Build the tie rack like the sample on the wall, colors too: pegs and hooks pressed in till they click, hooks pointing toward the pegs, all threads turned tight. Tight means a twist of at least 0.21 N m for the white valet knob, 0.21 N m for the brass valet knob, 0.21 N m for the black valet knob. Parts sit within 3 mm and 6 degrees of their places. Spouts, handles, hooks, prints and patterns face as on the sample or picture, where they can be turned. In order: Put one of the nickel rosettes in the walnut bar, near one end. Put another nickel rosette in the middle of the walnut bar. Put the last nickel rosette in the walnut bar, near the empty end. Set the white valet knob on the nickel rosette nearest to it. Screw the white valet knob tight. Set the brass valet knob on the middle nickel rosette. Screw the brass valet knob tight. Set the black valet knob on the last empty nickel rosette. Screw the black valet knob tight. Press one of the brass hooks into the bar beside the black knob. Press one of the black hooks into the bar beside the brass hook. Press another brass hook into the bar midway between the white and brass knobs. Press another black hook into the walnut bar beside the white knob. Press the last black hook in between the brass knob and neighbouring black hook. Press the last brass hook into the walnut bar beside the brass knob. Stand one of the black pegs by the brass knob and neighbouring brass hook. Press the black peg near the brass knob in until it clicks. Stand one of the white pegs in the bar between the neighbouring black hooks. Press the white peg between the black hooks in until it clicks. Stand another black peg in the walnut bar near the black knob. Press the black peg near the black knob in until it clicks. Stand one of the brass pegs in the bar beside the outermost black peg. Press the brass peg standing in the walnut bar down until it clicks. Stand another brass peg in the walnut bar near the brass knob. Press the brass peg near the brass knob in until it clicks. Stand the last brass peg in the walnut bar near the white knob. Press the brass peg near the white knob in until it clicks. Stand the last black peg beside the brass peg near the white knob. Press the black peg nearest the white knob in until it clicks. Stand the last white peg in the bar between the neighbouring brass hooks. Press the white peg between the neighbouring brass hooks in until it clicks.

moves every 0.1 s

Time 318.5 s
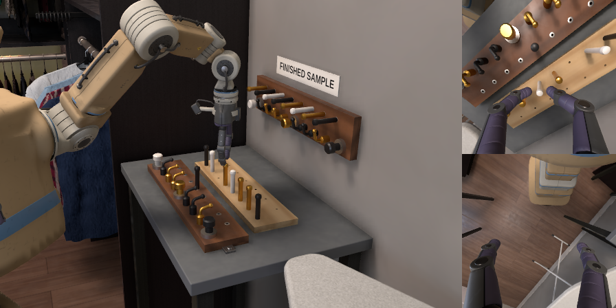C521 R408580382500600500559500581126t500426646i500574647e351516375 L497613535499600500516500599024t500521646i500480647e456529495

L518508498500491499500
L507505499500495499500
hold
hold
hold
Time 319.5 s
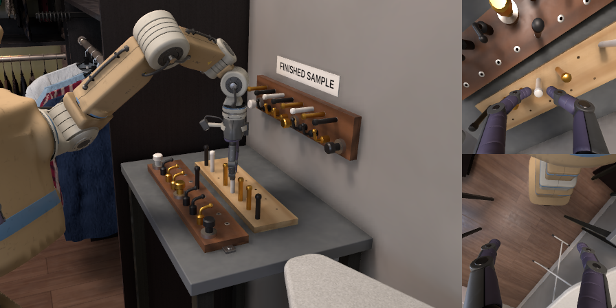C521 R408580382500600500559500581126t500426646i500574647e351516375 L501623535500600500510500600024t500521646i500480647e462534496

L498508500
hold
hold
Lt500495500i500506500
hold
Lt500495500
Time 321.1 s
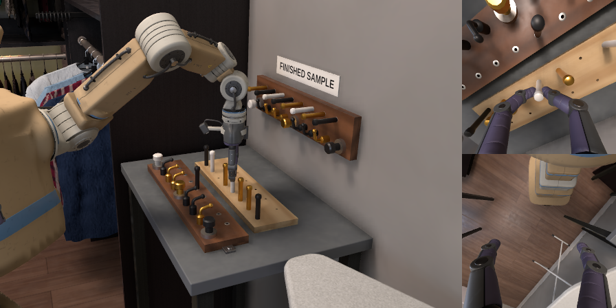C521 R408580382500600500559500581126t500426646i500574647e351516375 L501624535500600500510500600006t500511646i500489646e463535496

L499485500
L497479497
L489476485500496500500
L481477472499493500500
L475484463499491500500
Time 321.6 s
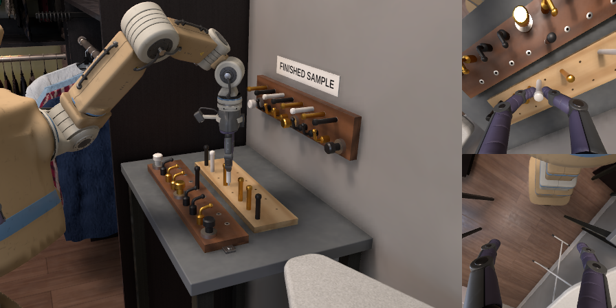C521 R408580382500600500559500581126t500426646i500574647e351516375 L497614529500600500505500600006t500511646i500489646e455529491

L473494461500490500500
L479500470500492501500
L485502480499496501500
L492502490499498501500
hold
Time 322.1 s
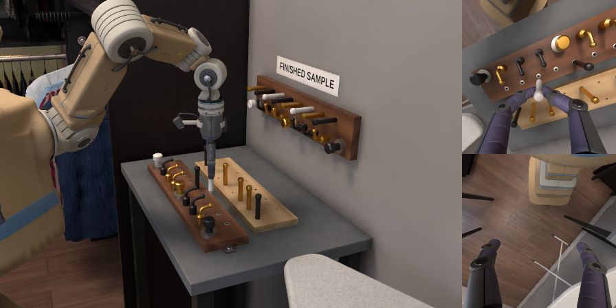C521 R408580382500600500559500581126t500426646i500574647e351516375 L487614515500600499493501600006t500511646i500489646e447527478

hold
hold
L499506500
L500513499
L500514499
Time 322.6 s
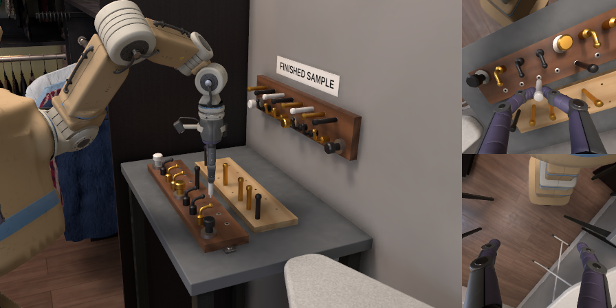C521 R408580382500600500559500581126t500426646i500574647e351516375 L488617515500600499493501600006t500511646i500489646e449529478

L498511500
L498507500
L498503500
L499502500
L499502500
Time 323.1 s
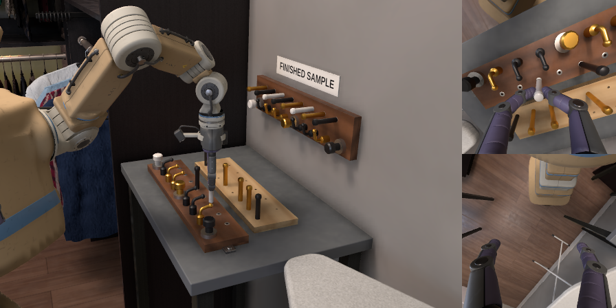C521 R408580382500600500559500581126t500426646i500574647e351516375 L488622515500600499493501600006t500511646i500489646e451531477

hold
L498501500
hold
hold
L499503500t500481490i500529484
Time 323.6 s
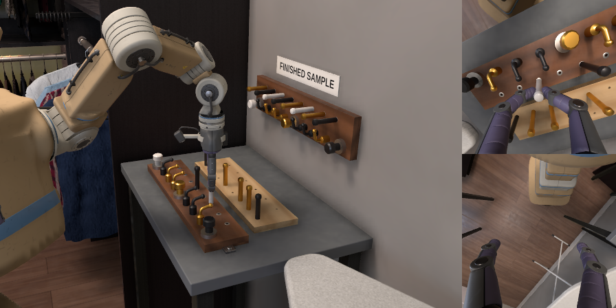C521 R408580382500600500559500581126t500426646i500574647e351516375 L487622515500600499493501600006t500511646i500489646e451531477

L499506500t500478489i500532481
L498505500t500478488i500533480
hold
L499502500e499499501
L499500500t500483492i500526487e499499501
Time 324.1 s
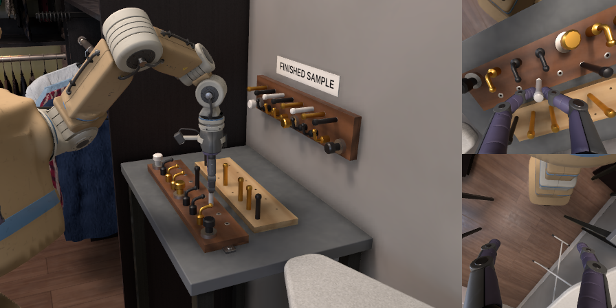C521 R408580382500600500559500581126t500426646i500574647e351517375 L488623515500600499493501600005t500511645i500489646e452531478

Lt500494498i500509497e500500499
Lt500501500i500499500
Lt500503500i500497500
Lt500505500i500496500
Lt500508500i500492500
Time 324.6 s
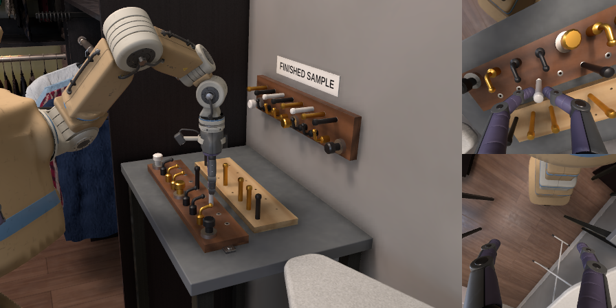C521 R408580382500600500559500581126t500426646i500574647e351517375 L488624515500600499493501600013t500515645i500485647e452531478

hold
Li500496500
hold
L499494500
L499489500
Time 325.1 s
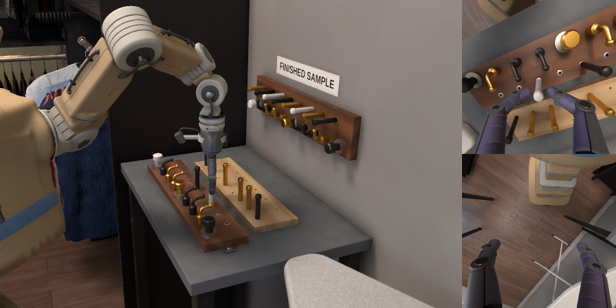C521 R408580382500600500559500581126t500426646i500574647e351516375 L488622515500600499493501600024t500521646i500480647e451531478

L498484499
L497481499
L498482500
L499485500501500500500
L499491500
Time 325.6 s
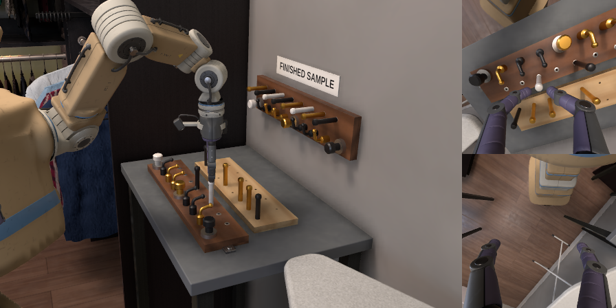C521 R408580382500600500559500581126t500426646i500574647e351516375 L487614515500600500493500600024t500521646i500480647e447527478

hold
hold
Lt500496501i500505500
hold
Lt500496500i500505500
Lt500494500i500505500
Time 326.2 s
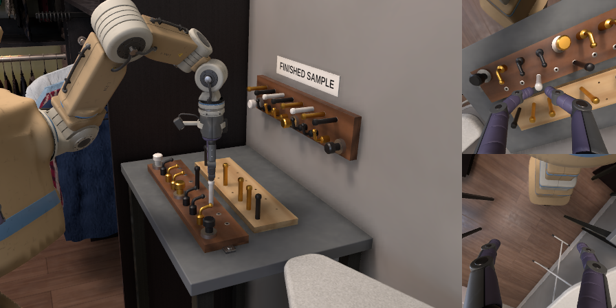C521 R408580382500600500559500581126t500426646i500574647e351516375 L487614515500600500493500600016t500517646i500484647e447527478

Lt500494500i500505500
Lt500495500i500505500
Lt500494500i500505500
Lt500494500i500505500
Lt500495500i500505500
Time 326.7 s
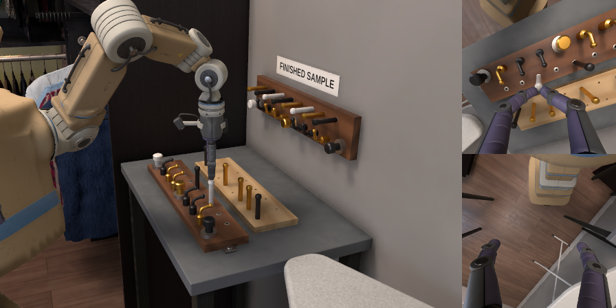C521 R408580382500600500559500581126t500426646i500574647e351516375 L487614515500600500493500600001t500508646i500491647e447527478

Lt500499499i500502499
L498499500t500493496i500511495
L498502500t500485492i500522488
L499506500t500483492i500524487
L499507499t500490496i500514493
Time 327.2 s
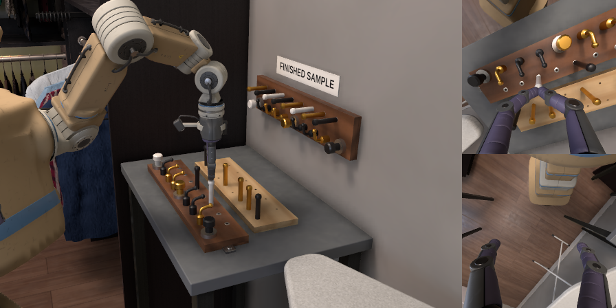C521 R408580382500600500559500581126t500426646i500574647e351516375 L487616515500600500493500600000t500505645i500495645e447528478

L498507499t500498499i500503499
L498509499t500498499i500502500
L499508500t500495498i500507498
Lt500493497i500508498
Lt500491496i500509497
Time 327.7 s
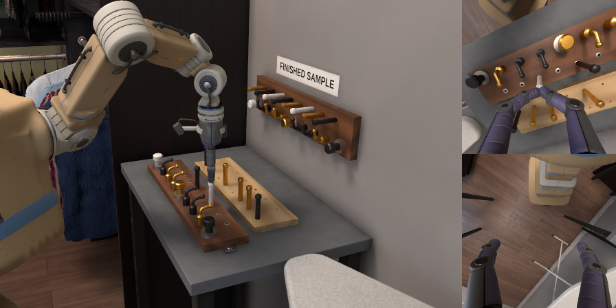C521 R407580381500600500559500581126t500426646i500574647e351516375 L487617514500600500493500600000t500507646i500496644e448529477

L499504501t500490496i500510497
L499501501t500489495i500511496
Lt500488495i500513495
Lt500488495i500515494
Lt500487494i500516493
Li500517492
L498500500
L499494500t500493496i500510495
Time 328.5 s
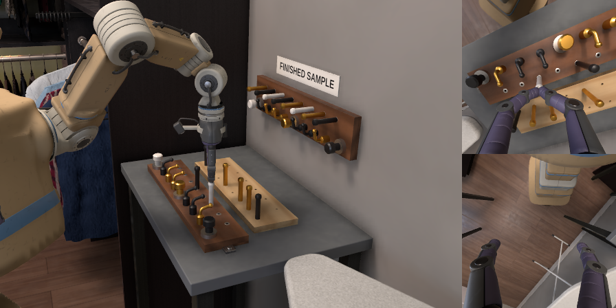C521 R408580382500600500559500581126t500426646i500574647e351517375 L487617514500600500493500600000t500506646i500495645e448528477

L502488499t500505499i500496500
L514485493500502499500t500514500i500486501
L528487485500505499500t500514501i500485502
L536493481500507500500t500510501
L540497480500508500500
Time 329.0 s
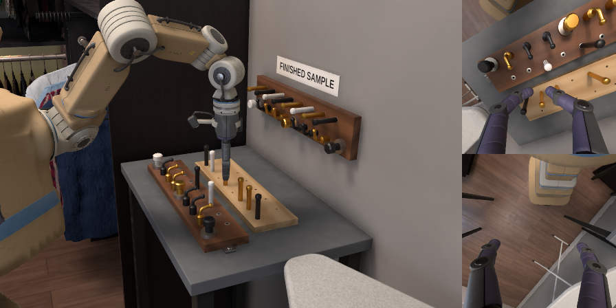C521 R408580382500600500559500581126t500426646i500574647e351516375 L498612509500600500499500600022t500520646i500482647e450528481

L539500481499508499500i500498500
L536503482499507499500
L526506487499505499500
L514507492
L505504496500501499500
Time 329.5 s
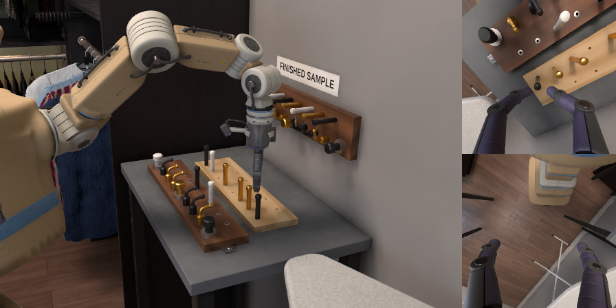C521 R408580382500600500559500581126t500426646i500574647e350516375 L515615501499600500510500600024t500521646i500480647e459534487

L500500499
hold
hold
L499506500
L499513500
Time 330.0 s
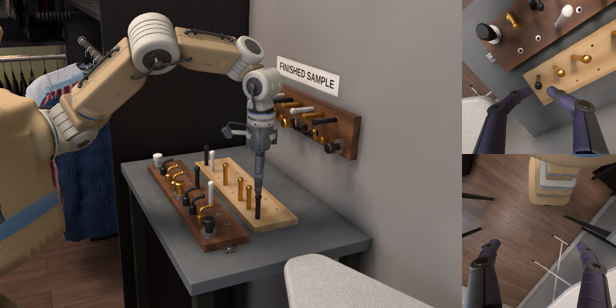C521 R408580382500600500559500581126t500426646i500574647e350516375 L515616500500600500510500599024t500521646i500480647e460535486

L499516500
L499516500
L498512500
L498507500
L498503500
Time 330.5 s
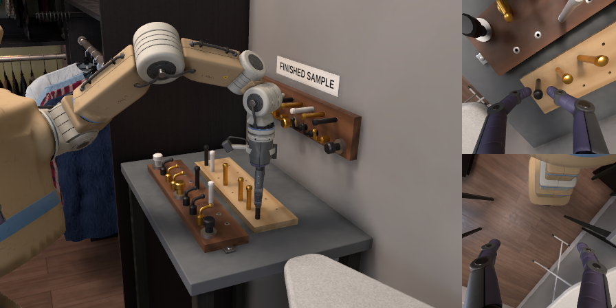C521 R408580382500600500559500581126t500426646i500574647e350516375 L516624500500600500510500599024t500521646i500480647e462538484

hold
hold
Lt500495500i500505500
hold
Lt500495500i500505500
Lt500495500i500505500
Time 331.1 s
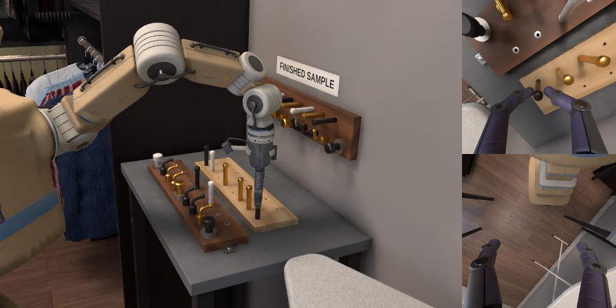C521 R408580382500600500559500581126t500426646i500574647e351516375 L515625500500600500510500599015t500516646i500485647e462538484

Lt500495500i500505500
Lt500495500i500505500
Lt500499500i500501500
Lt500494497i500511495
Lt500488494i500520490
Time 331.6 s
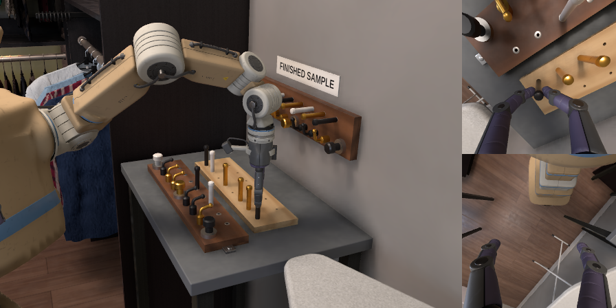C521 R408580382500600500559500581126t500426646i500574647e351516375 L515625500500600500510500599008t500512646i500488647e462538484

Lt500483491i500526486
Li500524487
L498495499
L498491499i500524488
L499486500
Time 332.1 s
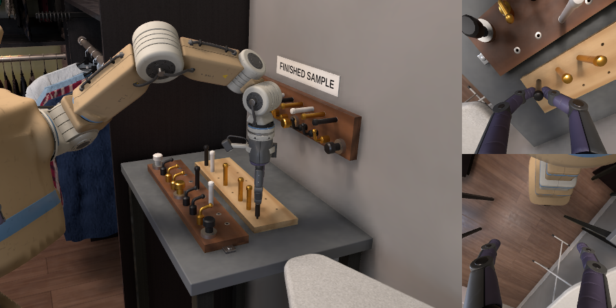C521 R408580382500600500559500581126t500426646i500574647e351516375 L515622500500600500510500599006t500511645i500489646e462538484

L497482499
L487477495
L476475489
L466483484
L462493483
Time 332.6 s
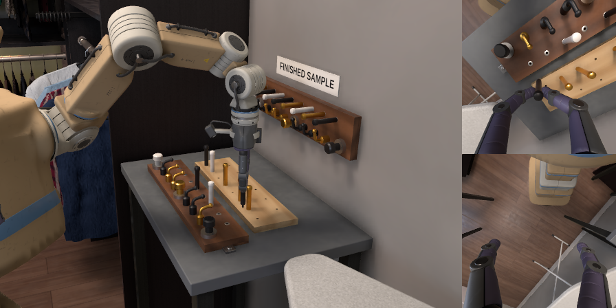C521 R408580382500600500559500581126t500426646i500574647e350516375 L504613495501600500510500600006t500511645i500489646e452531479

L470500487499500501500
L480502491
L490501496
L496500499
hold
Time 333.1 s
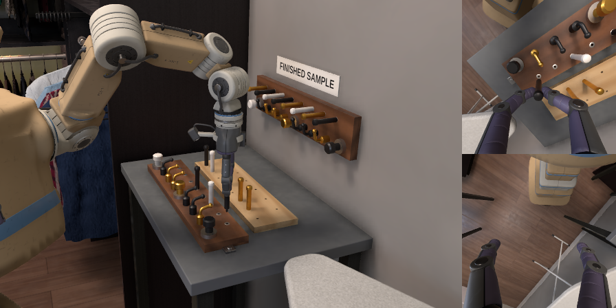C521 R408580382500600500559500581126t500426646i500574647e351516375 L497614492500600499510501599006t500511645i500489646e446530473

hold
L499506500
L500513500
L500514500
L499511500
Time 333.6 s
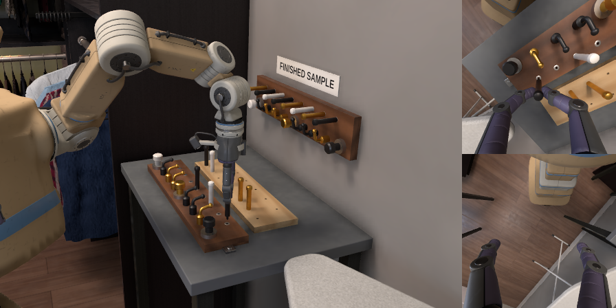C521 R408580382500600500559500581126t500426646i500574647e351516375 L498620492499600499510501600006t500511645i500489646e448532471

L498507500
L498503500
L498502500
L499503500
hold
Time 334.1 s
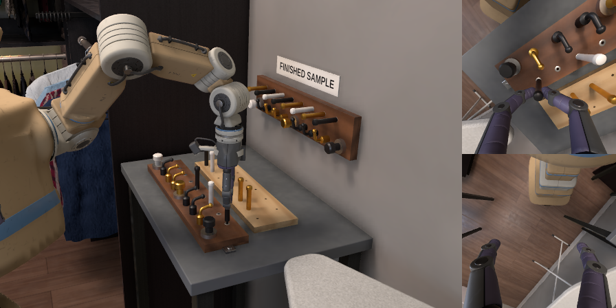C521 R408580382500600500559500581126t500426646i500574647e351516375 L498622492500600499510501599006t500511645i500489646e449533470

hold
L498500500
Le500499502
hold
hold
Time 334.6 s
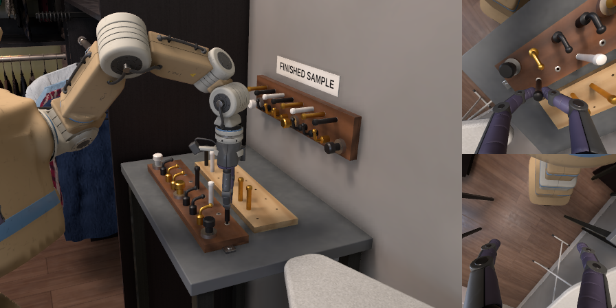C521 R408580382500600500559500581126t500426646i500574647e351517375 L498622492500600499510501599006t500511645i500488646e449533471

L499503500t500482492i500528485
L499506500t500480490i500532482
L498506500t500479489i500532481
hold
L499502501
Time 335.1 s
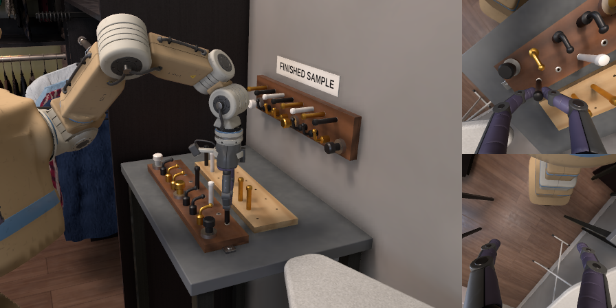C521 R408580382500600500559500581126t500426646i500574647e351517375 L498623492500600499510501599005t500510645i500489645e449533471

L499501501t500484492i500525487
Lt500495498i500509497
L498501500t500501500i500499500
Lt500503500i500497500
Lt500505500i500495500
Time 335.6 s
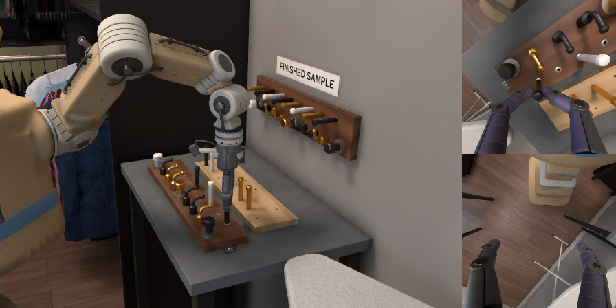C521 R408580382500600500559500581126t500426646i500574647e351517375 L498623492500600499510501599010t500513645i500486646e449534471

Lt500508500i500493500
Lt500507501
Lt500504501
L499497500i500499501
L499494500
